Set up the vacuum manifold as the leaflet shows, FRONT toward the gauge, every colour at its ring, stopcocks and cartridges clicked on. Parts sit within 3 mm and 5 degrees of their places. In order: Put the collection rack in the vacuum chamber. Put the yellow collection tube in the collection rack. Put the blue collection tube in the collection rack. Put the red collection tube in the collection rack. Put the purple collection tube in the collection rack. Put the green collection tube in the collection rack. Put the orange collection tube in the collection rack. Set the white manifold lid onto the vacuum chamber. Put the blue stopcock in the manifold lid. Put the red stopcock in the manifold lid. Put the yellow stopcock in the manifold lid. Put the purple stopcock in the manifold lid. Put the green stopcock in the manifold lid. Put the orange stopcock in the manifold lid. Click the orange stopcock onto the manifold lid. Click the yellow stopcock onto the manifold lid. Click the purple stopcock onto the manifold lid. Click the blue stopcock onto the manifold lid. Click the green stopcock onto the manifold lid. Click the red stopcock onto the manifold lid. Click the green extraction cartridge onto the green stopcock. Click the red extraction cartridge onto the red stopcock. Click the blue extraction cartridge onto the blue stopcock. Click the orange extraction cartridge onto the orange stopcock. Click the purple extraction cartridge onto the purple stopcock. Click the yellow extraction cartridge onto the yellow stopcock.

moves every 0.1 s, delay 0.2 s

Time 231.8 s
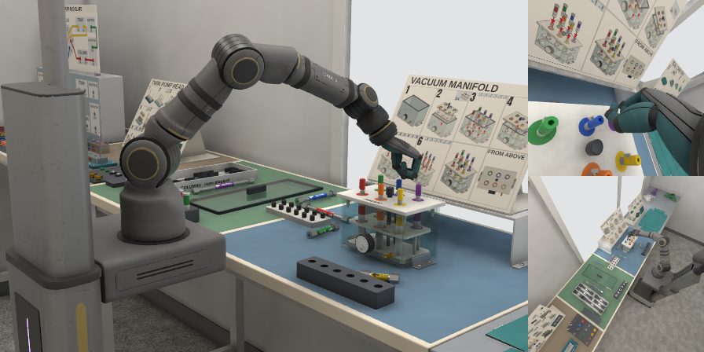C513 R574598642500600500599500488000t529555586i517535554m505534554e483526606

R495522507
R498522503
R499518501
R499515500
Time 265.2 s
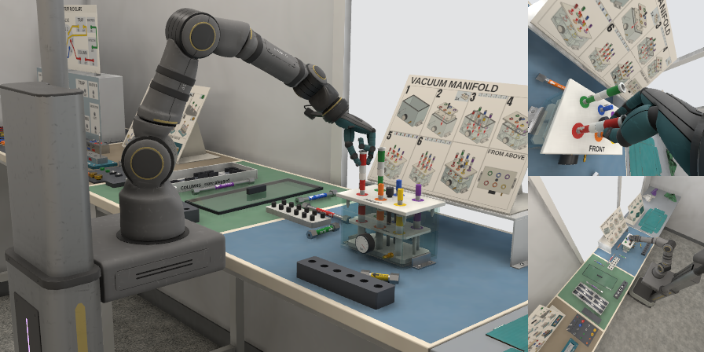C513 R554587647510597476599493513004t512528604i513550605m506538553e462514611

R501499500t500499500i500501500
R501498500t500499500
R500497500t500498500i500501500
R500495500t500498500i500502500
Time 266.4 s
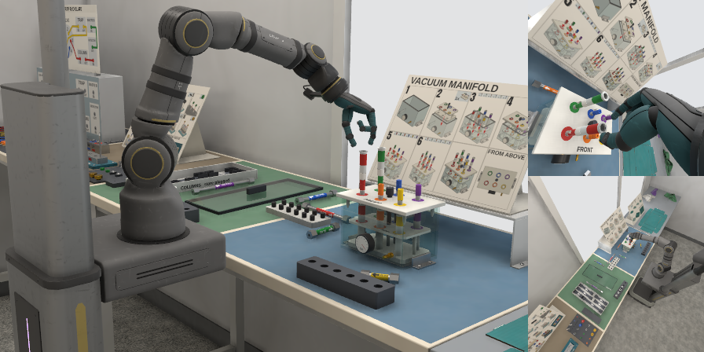C513 R552573650510597476599493514017t513519604i513559605m506537560e458513612

R460509562500496500500
R454515565500496501500
R450517564500496501500
R446517562500496501500
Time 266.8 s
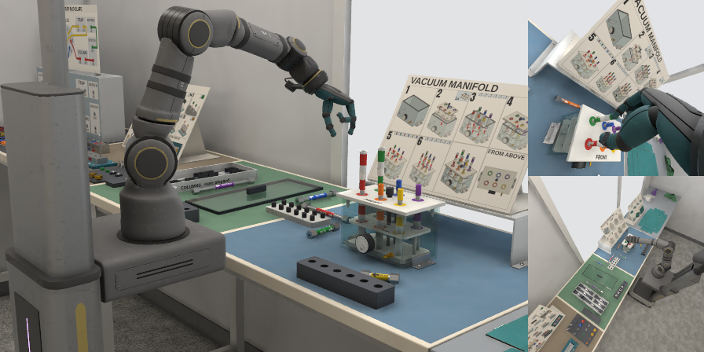C513 R540574670511597476598493518017t513518604i513560605m506536562e459514616

R443517559501495500500e508508521
R439517555501495500500
R436517551501495501500
R433517547500496501500
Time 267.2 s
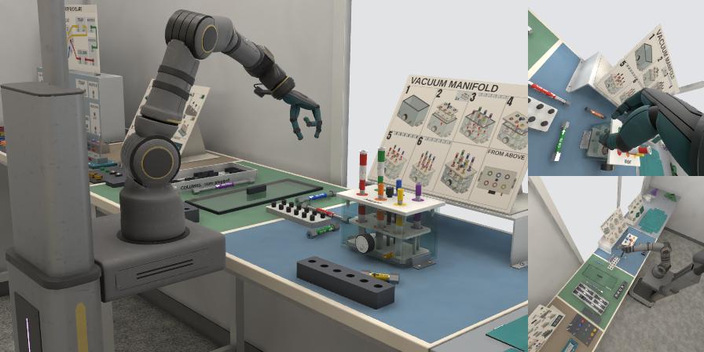C513 R521580691512597477597493523017t513518604i513560605m506536562e462516623

R430517543500496501500
R428518537500495501500
R426517532500495501500
R424517527500495501500e492512528
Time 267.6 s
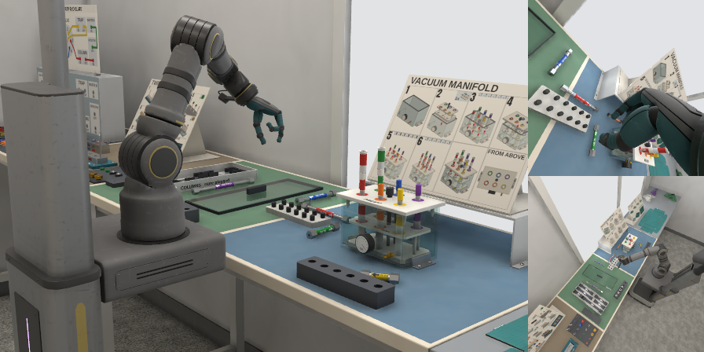C513 R498586707512597478596494528017t513518604i513560605m506536562e462520632

R422517523500496500500e490513529
R420517517500496500500e486514528
R419518513500496501500
R420520508500495501500
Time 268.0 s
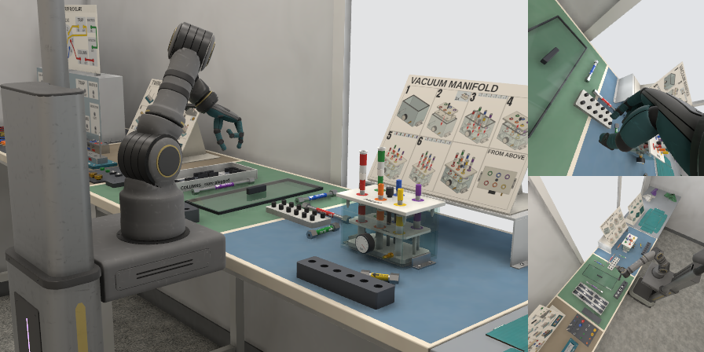C513 R471592717514597479594494533017t513518604i513560605m506536562e458524643

R424524504500496501500
R438531501500497501500
R455537499500498501500
R475536498
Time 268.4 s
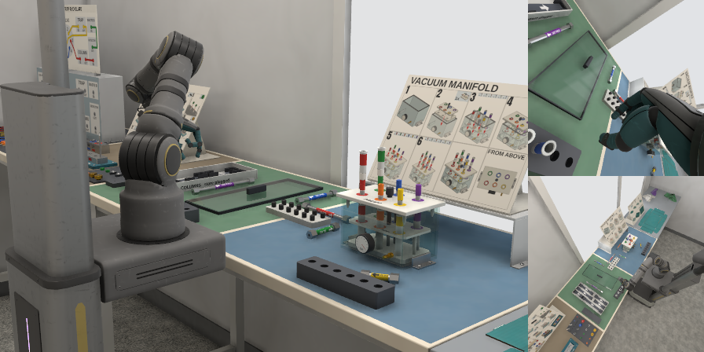C513 R445600720514597479593495537017t513518604i513560605m506536562e450530652

R490529499
R498518499
hold
hold
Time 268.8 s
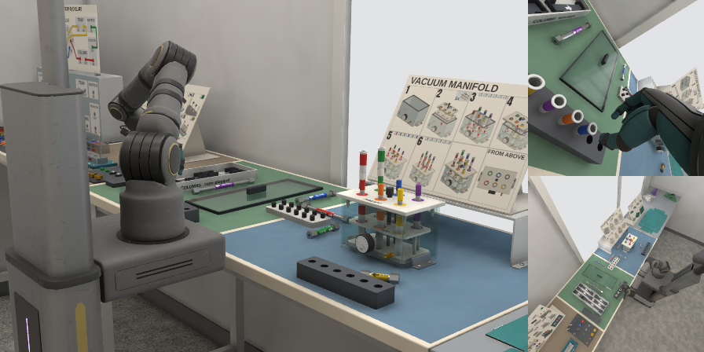C513 R438611720514597479592495538017t513518604i513560605m506536562e448534657

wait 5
R502499499
hold
hold
hold
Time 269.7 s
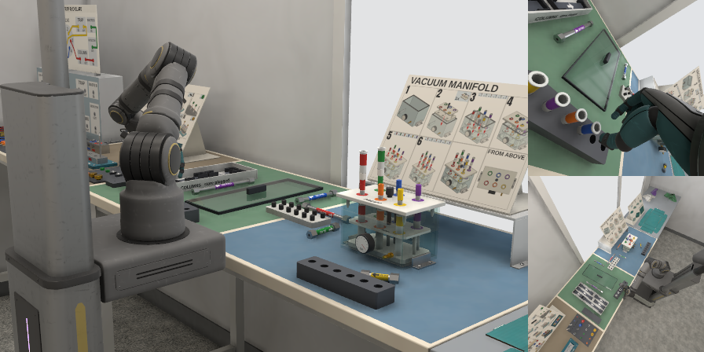C513 R438612720514597479592495538017t513518604i513560605m506536562e448534657

R500506500
R500514500e502508506
R500523500e502512509
R501528500e502514510
